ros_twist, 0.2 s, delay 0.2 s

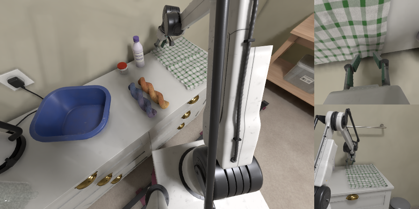R 820 4 863, 34 15 -93, -42 91 0, 42. Camera 46 186 1386, 51 -11 -86, -21 -98 0

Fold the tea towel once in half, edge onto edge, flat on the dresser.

twist: {linear: {x: -0.003, y: -0.001, z: 0.004}, angular: {x: 0.00, y: 0.00, z: 0.00}}
gripper: {position: 0.042}
